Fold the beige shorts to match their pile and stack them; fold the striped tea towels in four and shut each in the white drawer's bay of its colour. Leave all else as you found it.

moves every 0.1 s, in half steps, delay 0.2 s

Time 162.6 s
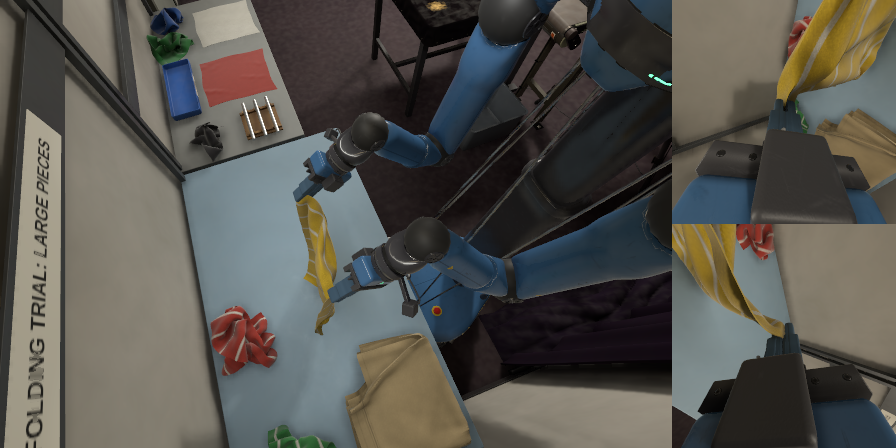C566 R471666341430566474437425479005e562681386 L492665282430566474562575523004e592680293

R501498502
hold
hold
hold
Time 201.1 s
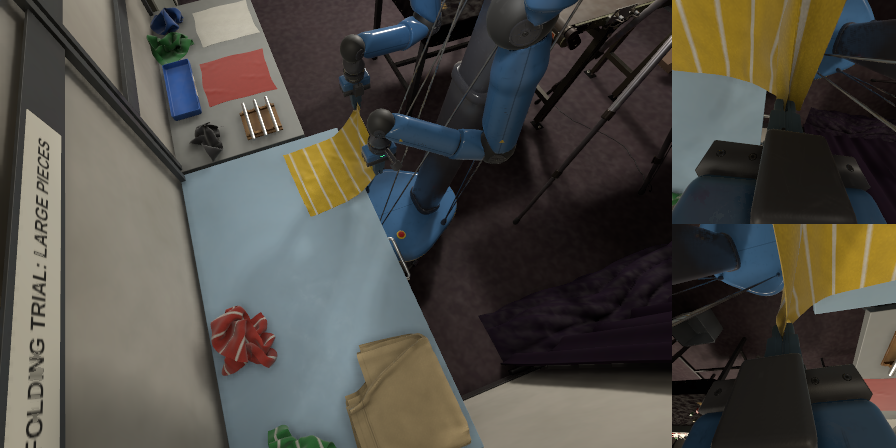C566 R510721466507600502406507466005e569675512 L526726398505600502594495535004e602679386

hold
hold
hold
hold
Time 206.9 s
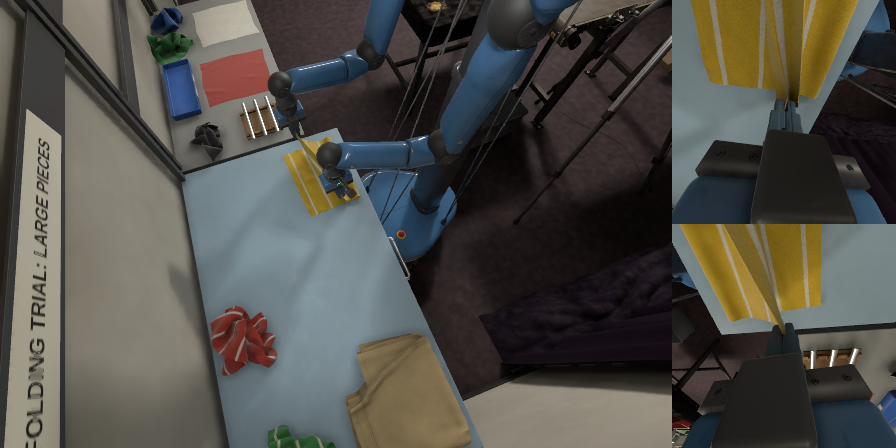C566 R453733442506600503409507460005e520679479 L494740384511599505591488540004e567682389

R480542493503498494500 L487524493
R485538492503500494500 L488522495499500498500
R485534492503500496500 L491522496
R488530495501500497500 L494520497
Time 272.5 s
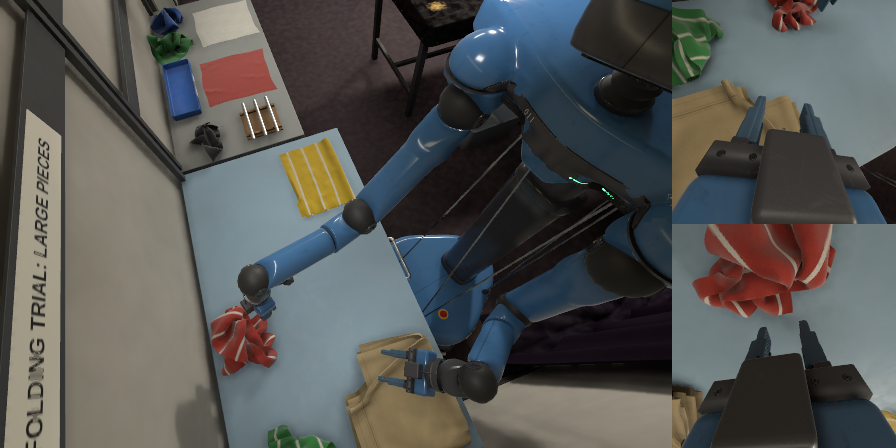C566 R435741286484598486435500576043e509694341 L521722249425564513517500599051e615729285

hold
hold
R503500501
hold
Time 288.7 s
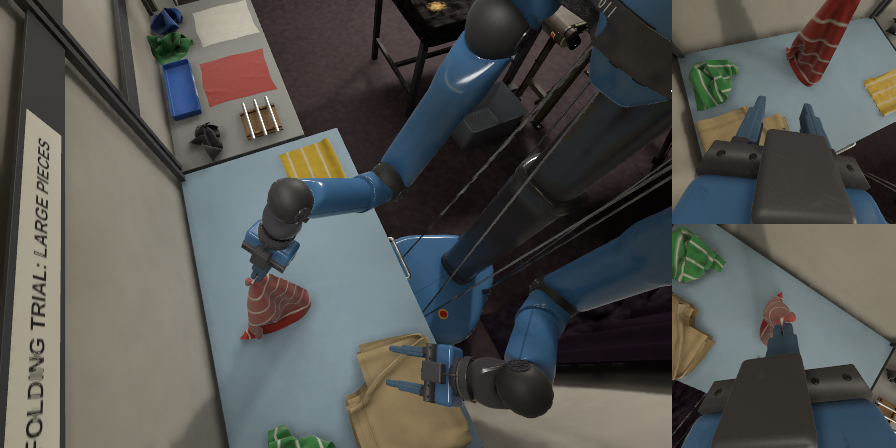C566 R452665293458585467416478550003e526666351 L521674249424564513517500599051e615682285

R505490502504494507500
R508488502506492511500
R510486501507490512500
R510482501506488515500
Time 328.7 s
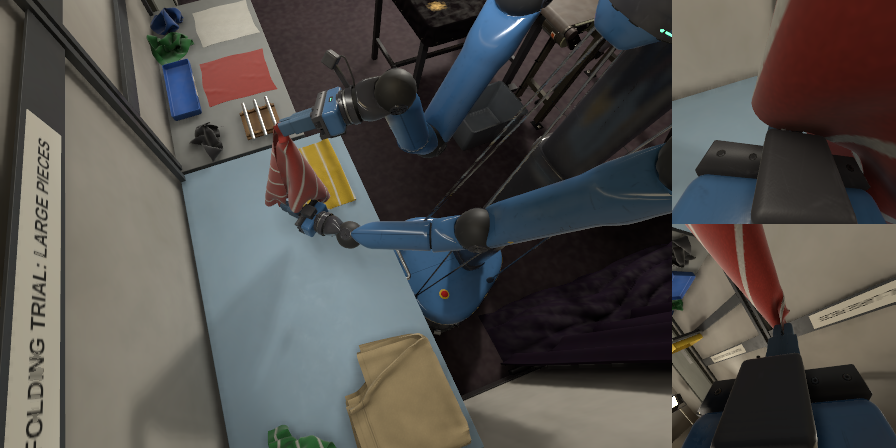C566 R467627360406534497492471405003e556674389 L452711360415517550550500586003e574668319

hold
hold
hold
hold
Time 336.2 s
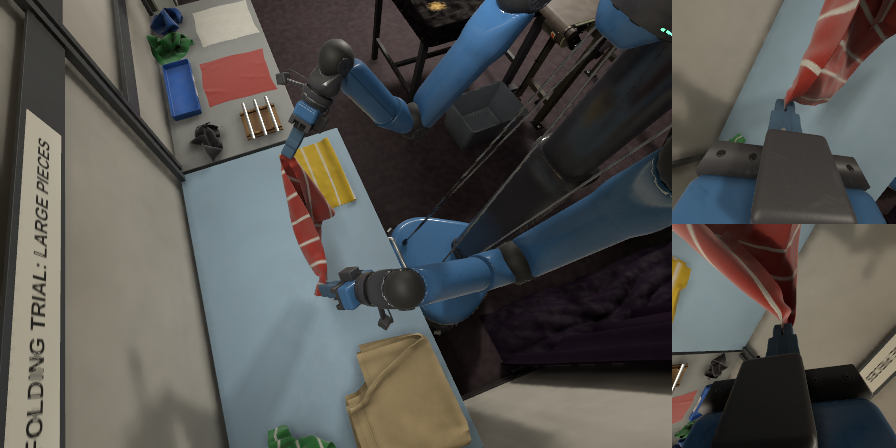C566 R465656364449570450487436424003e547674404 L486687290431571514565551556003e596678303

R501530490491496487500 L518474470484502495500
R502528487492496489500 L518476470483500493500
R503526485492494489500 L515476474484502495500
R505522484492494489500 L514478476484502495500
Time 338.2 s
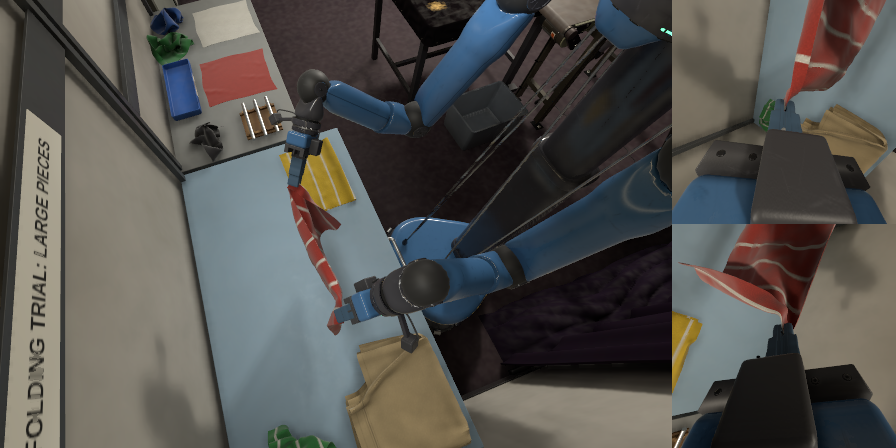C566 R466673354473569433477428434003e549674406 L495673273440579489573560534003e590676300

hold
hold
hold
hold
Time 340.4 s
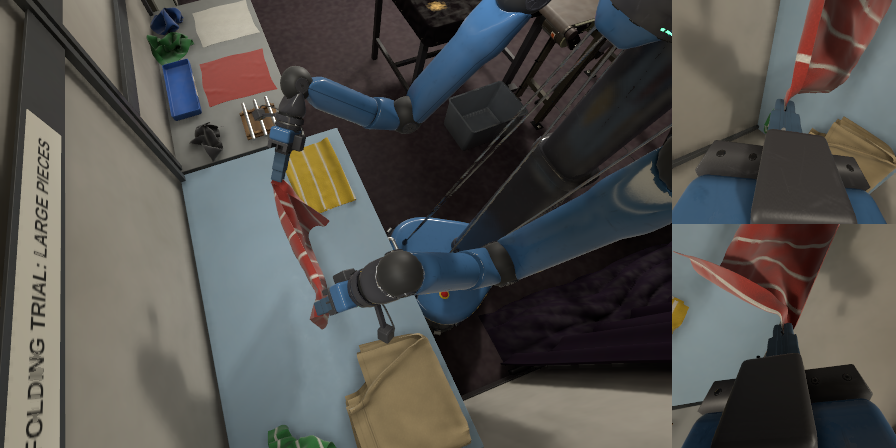C566 R454673358472568433482427434003e542671407 L484673277437577489571562534003e584673301

R458504516500498504500 L457498514
R458504516500500504500 L459498513499500503500
R458504516500500504500 L459498513499500503500
R458506516500500504500 L459500513500500504500
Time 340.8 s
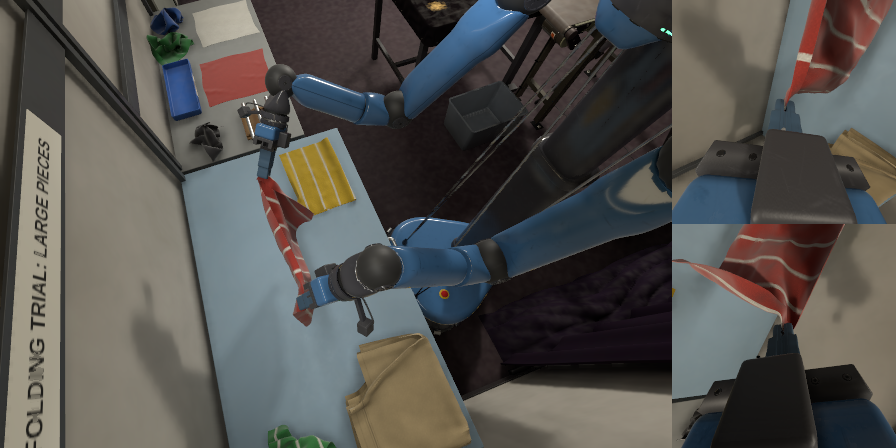C566 R445674361471568432485427433003e535667408 L474673280435575489569564533003e579671302

R457508514500500504500 L459502513
R455514513502500504500 L457504512499500503500
R453518514502500504500 L454510511
R455522513 L457514512
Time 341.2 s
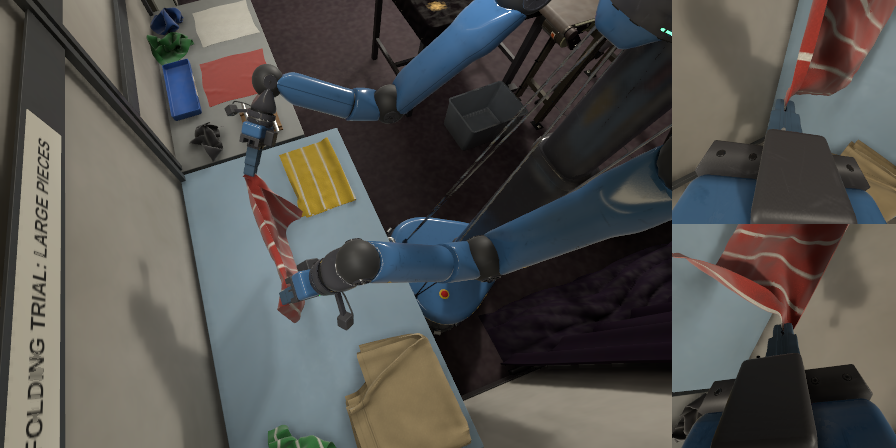C566 R435676364470567432488427433003e529663409 L464673283434574488568566533003e573667302

R461526512 L463516511
R477530508501500502500 L478518505500500500500
R494532501 L493522499501500497500
R509534495503498501500 L511528494500500496500
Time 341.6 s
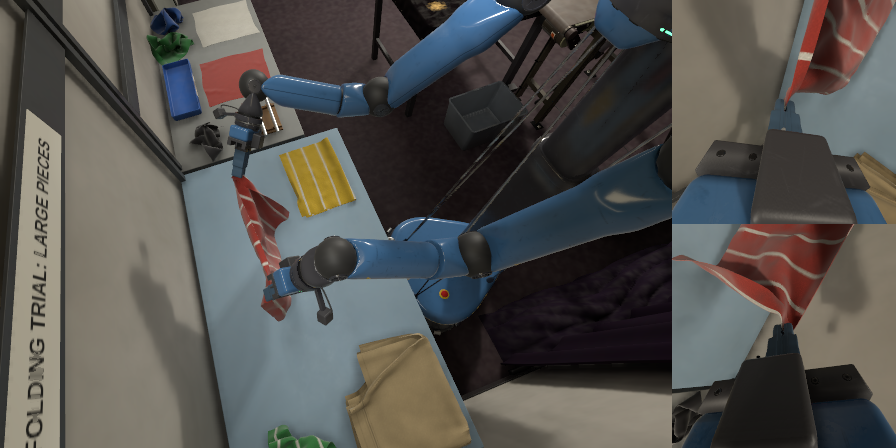C566 R425682367469567432489427433003e523657410 L455677285434574488568566533003e568664303

R520536491504496500500 L522532490502500495500
R529540487504496498500 L529536487502500495500
R533538485503496496500 L533536485501500493500
R533532485503496496500 L533534485501500493500
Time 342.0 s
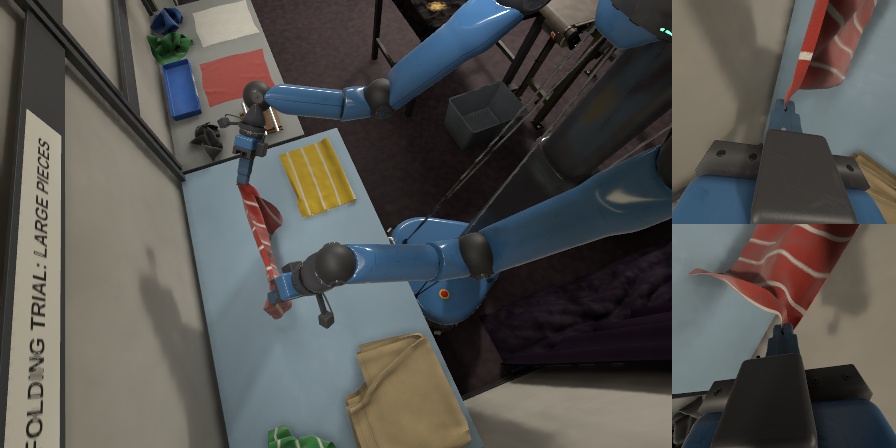C566 R428690366470568433490428431003e524658410 L457683284436576489570563534003e569664303

R533526485 L533528485501500493500
R535524485501498497500 L534524484
R539520484501496497500 L538520482500500496500
R540518481501496497500 L541520483500500496500
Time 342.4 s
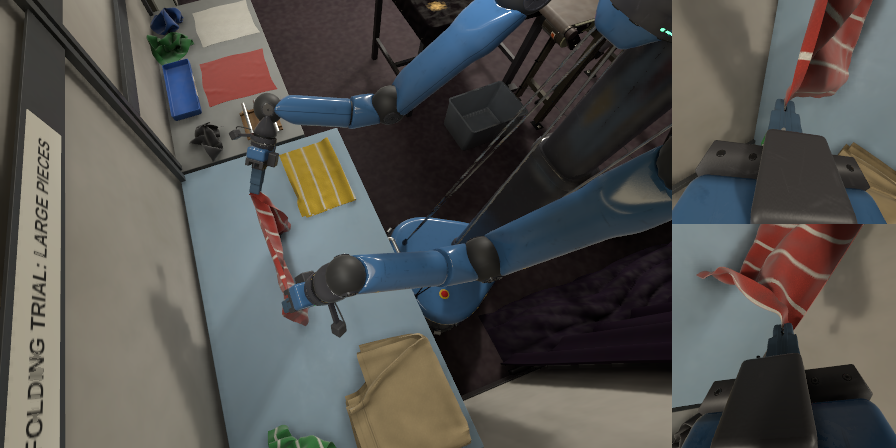C566 R435697362473570434490430430003e529663408 L465691280440580489573559534003e574668302

R541516480501498497500 L542518482500500496500
R543514483501498497500 L543518483500500496500
R544514485501498497500 L543518486500500496500
R543514488501500497500 L542518489498500496500
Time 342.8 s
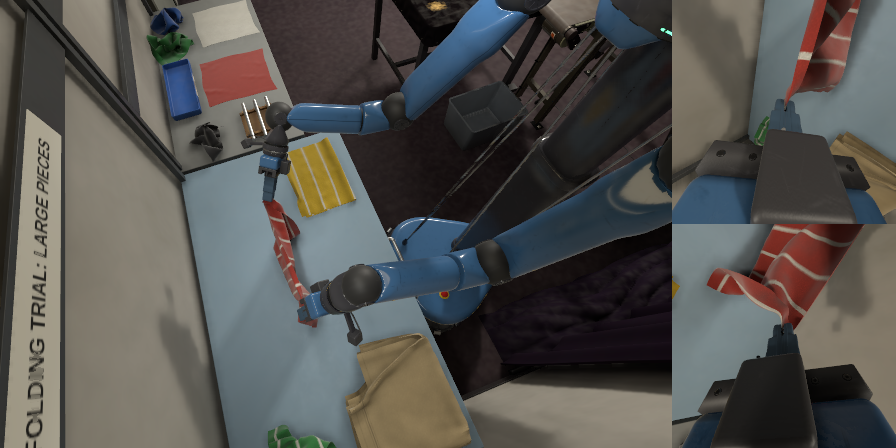C566 R444702358476571434490430429003e536667407 L474695277443581489575557534003e580671301

R543514491501500497500 L543518491498500496500
R540514494500500496500 L544520492498500496500
R541512496500500496500 L543520495499500494500
R542512498501500497500 L542518498499500494500
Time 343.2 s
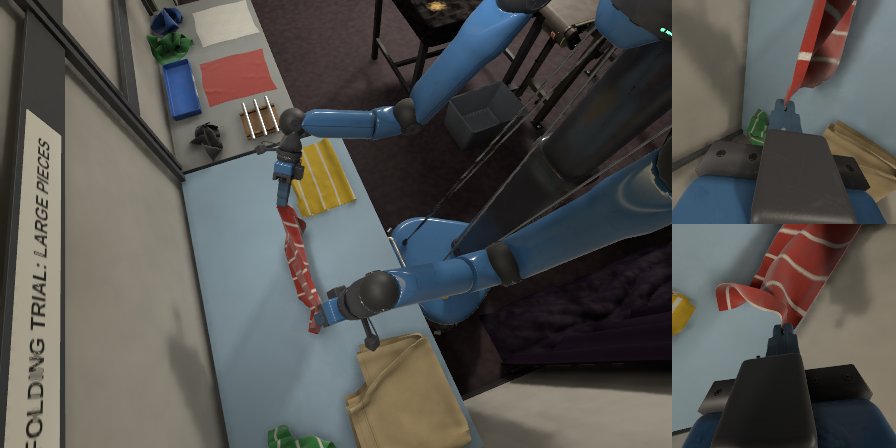C566 R454705356478572434489431428003e544672407 L483699274445583489576555534003e588675302

R543512500503500496500 L541518500498500496500
R541512500502500495500 L541518500498500496500
R539510501500500496500 L539516501500500496500
R536508503 L536516503500500496500
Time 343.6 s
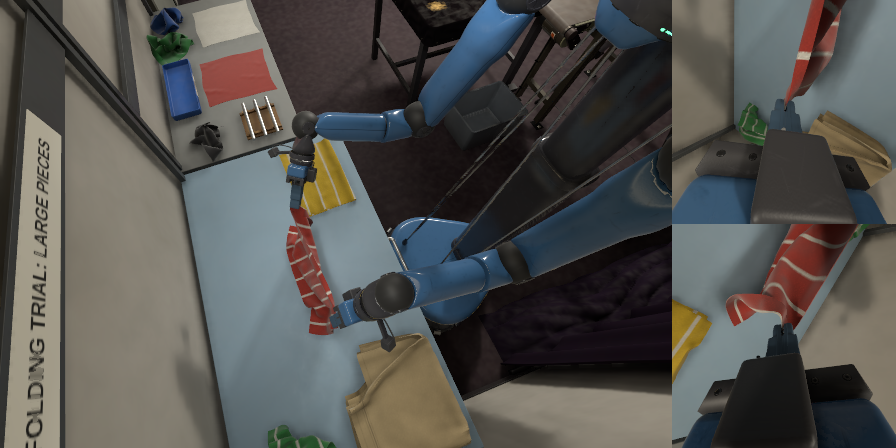C566 R463708356480573435487432428003e552676407 L493704274448584488578553533003e595678303

R532508505501500497500 L531516503500500496500
R527506504 L527512504498500496500
R522504504501500497500 L522508504498502496500
R514502504 L515506503
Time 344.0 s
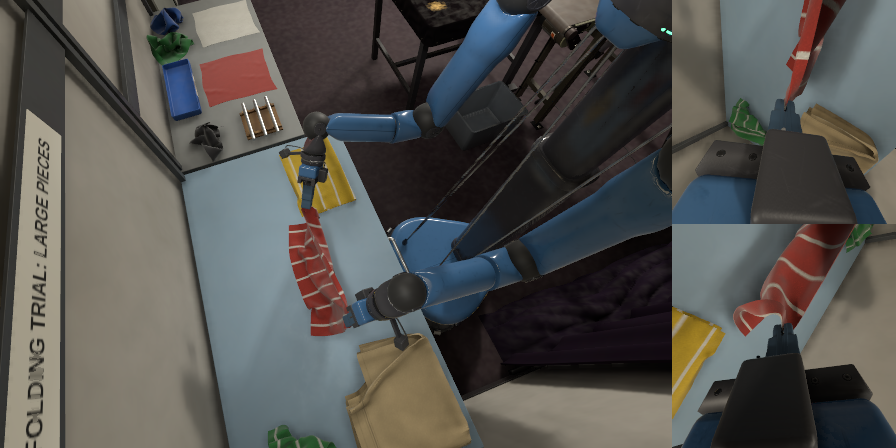C566 R471710357482574435485433427003e559678408 L500707275451586487580551533003e602680305

R508502502499500498500 L508504502
L503502501
hold
R500500500
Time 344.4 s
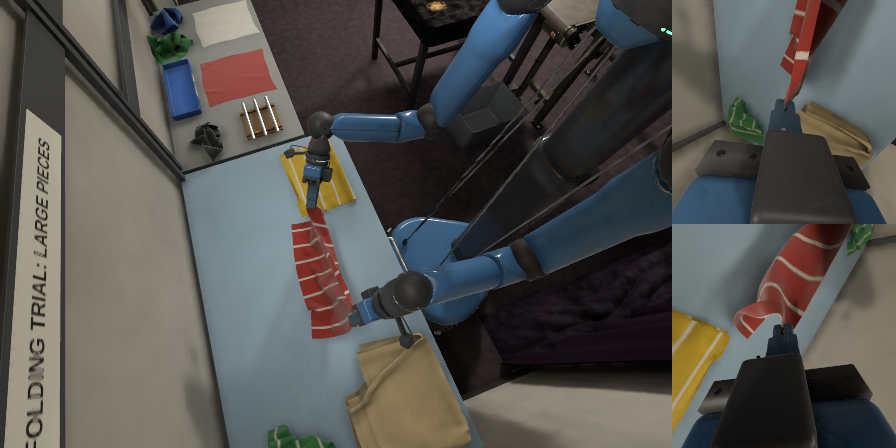C566 R473710357482574435484433427003e561679409 L503708275451587487580550532003e605680306

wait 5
R505500502 L505500502
R511502503501502497500 L513502502501500497500
R522504506 L522504504
R530506509503502496500 L529508507500500496500
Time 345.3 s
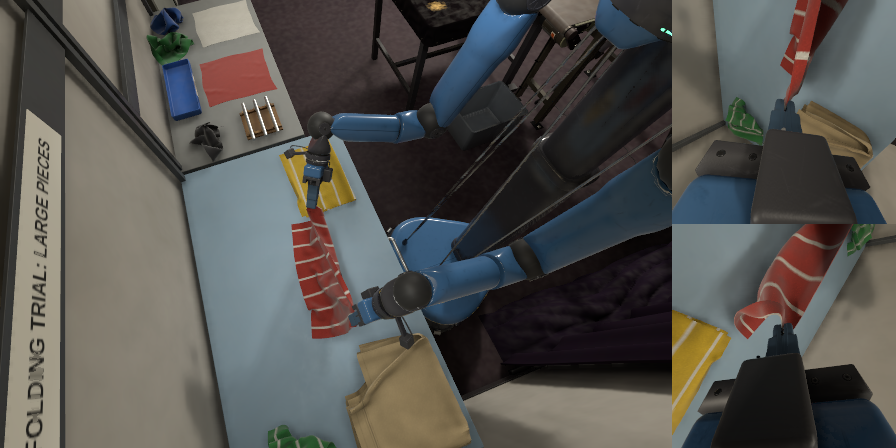C566 R474710357483574435484433427003e562679409 L503709276451586487580550532003e605681306

R535508510502504495500 L536510508502500495500
R540508510502504495500 L540508510501500493500
R541508509502502495500 L541510509501500493500
R542508511502502495500 L541510509501500493500
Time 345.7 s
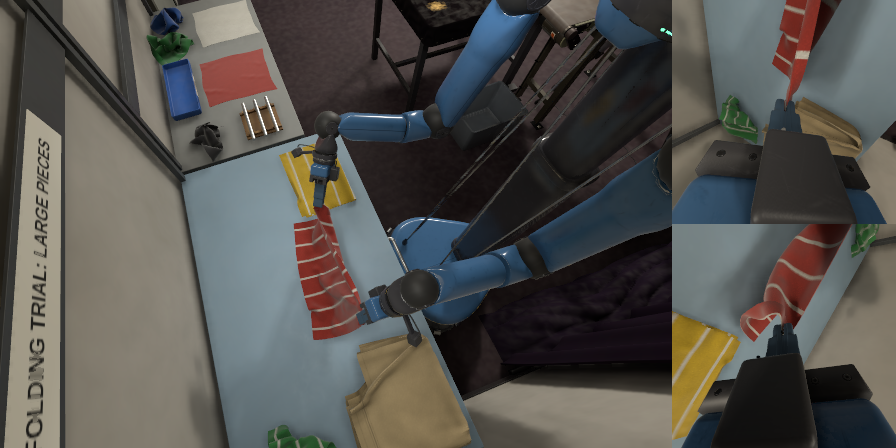C566 R480712359483576437480434427003e567680410 L509710277454588488582547533003e609681307

R541508512502504495500 L540510510501498493500
R541508512501504493500 L542510511501498493500
R541508512502504492500 L542510511502500495500
R541508512503504494500 L542510514503500494500
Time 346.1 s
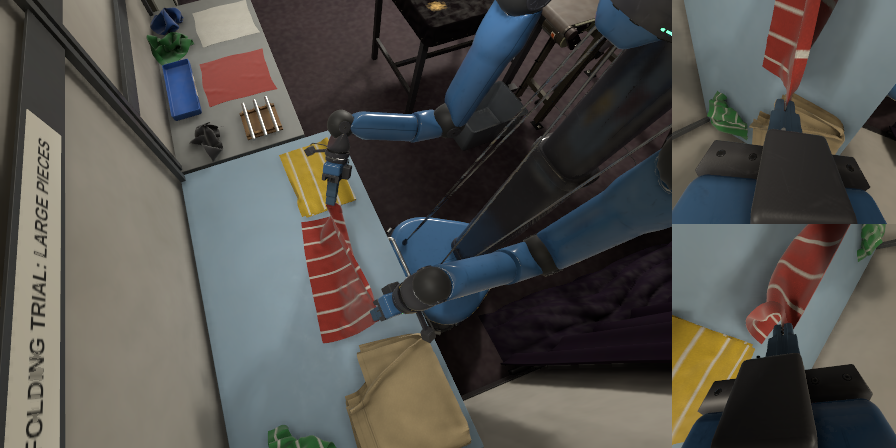C566 R489714362485577438476436427003e575682411 L518713279459590488584543533003e616682309

R541508512502502495500 L542510514501500493500
R542508514502504495500 L541508512501500493500
R542508514502504495500 L541508512502500495500
R541508512503502496500 L541508512502500495500
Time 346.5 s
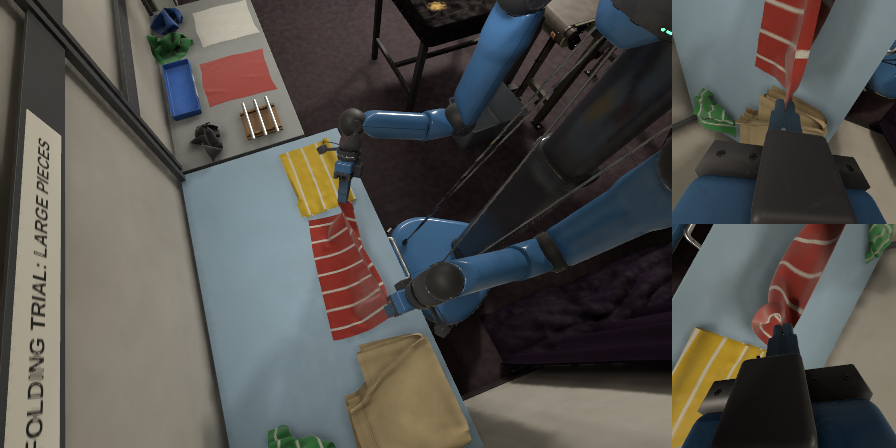C566 R498716365487579440471439427003e583682413 L528715282463592489586538534003e623682312

R541506512503504496500 L542510514502500495500
R542506514502504495500 L542508514502500495500
R542506514502504495500 L542508514502498495500
R542506514503504496500 L540508515500498496500
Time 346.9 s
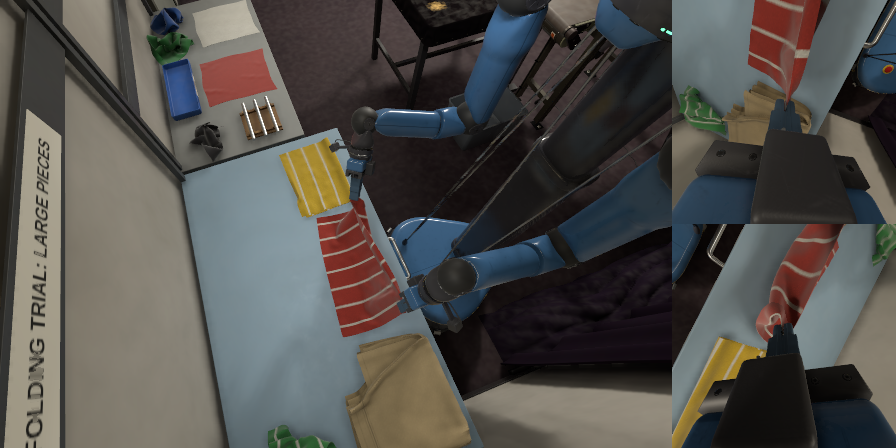C566 R507717368488580441467441426003e592682414 L537717285467594490587535535003e630682314

R540506515503502496500 L540508515500500496500
R537506514503502496500 L539506513502500495500
R536506512503504496500 L536506512
R533506511503504496500 L533506511500498496500
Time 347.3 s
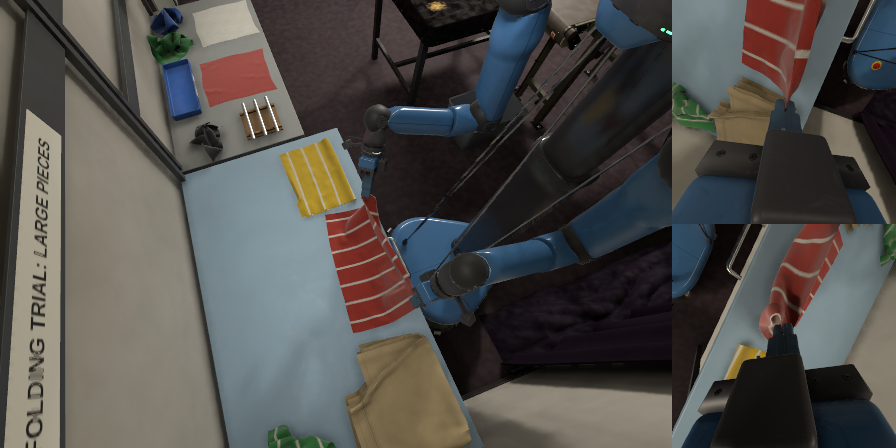C566 R516719371489581443463443426003e601681415 L546718289470595490588531535003e638681316

R528504510503502496500 L528506510
R523502508503502496500 L521502509501500497500
R515502506 L515502508
R509502504 L509502504
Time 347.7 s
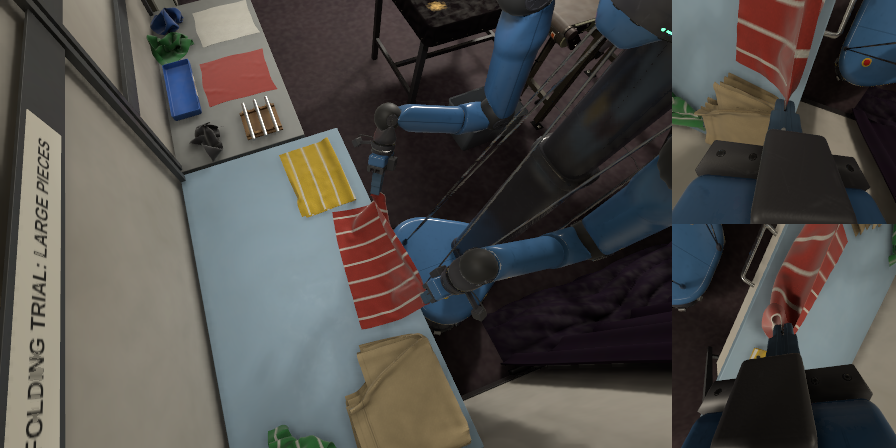C566 R524720374490583445460446426003e609679416 L554720291473596490589528536003e645679318

hold
hold
hold
hold
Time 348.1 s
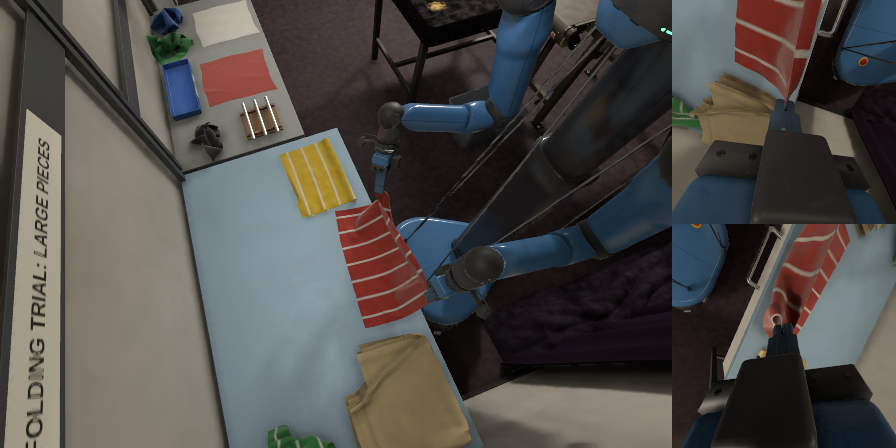C566 R526720375490583445459446426003e611679416 L555720292474596490589528536003e647679318

R500500500 L499500498501500497500
R500502500 L496502497501502497500
R499504498502498499500 L491504496501504497500
R496506497502496499500 L485506494502504495500
R495506498502494499500 L481508490502506495500
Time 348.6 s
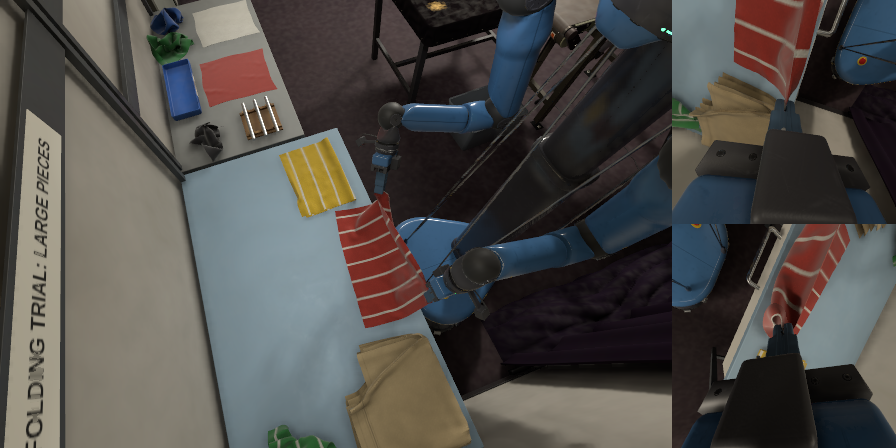C566 R526721374490583445459447426003e611679416 L555721292475596491590527536003e645679318

R492508498502494499500 L478512489501508493500
R491510496502494499500 L476512490502508492500
R489512497502494499500 L475512491502508492500
R486510496504494498500 L473512492501506493500
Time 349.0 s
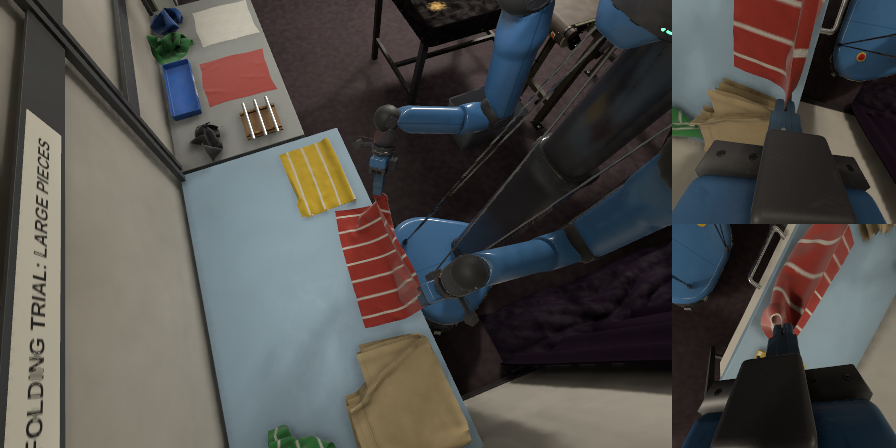C566 R524723374494584446463448423003e607680416 L550723290480598494593521531003e637681316

R486510496503494496500 L473510492501506493500
R485512497503492496500 L473510492502504492500
R482512496503492496500 L471512493502504492500
R477512494503494496500 L472512495502502495500
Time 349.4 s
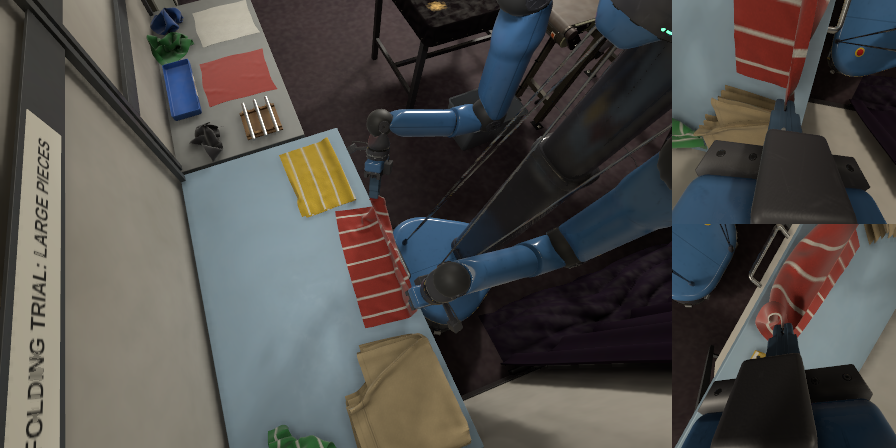C566 R521725373498585447466450420003e601681415 L544726288486599496595515527003e627682313

R475514495503494496500 L472510495502500495500
R475514495503494496500 L472512495502500495500
R477514494504494495500 L474514494501502493500
R477514494504494495500 L475514495502502492500
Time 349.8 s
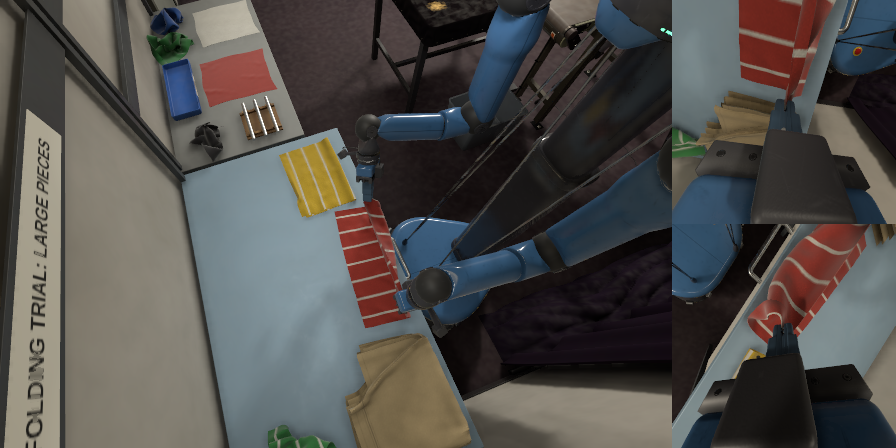C566 R516728372503586449468452418003e595682414 L538728286490599497596511526003e621682311

R478516496504494495500 L475516495502500492500
R479520495504494495500 L477518494502500492500
R479520495503494496500 L478520494502502492500
R479520495503496496500 L479522495502502492500
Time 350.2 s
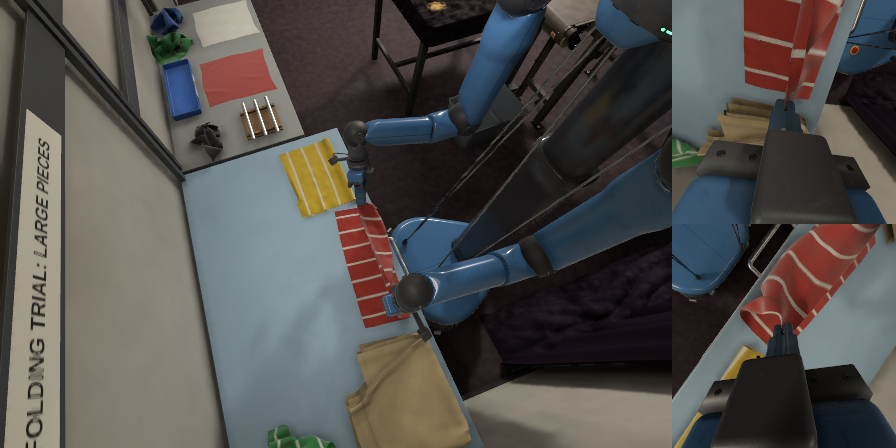C566 R511732370508587452470456415003e586682413 L532732285496600499597504526003e612682309

R480522497504496495500 L479522495501500493500
R480522497504496495500 L479522495501500493500
R482522496503496496500 L482522496502502492500
R482524496503496496500 L482522496502502492500
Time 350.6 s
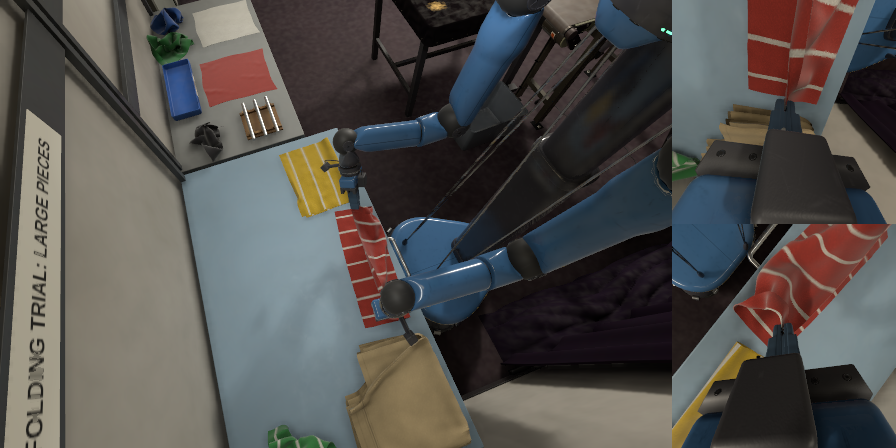C566 R507737369513588454472459413003e578682412 L528737284502600501597498525003e604680306

R482524496503496496500 L482524496502502495500
R482524496504496495500 L484524495500500496500
R485524497 L485524497502500495500
R487524498504496498500 L486524499502500495500
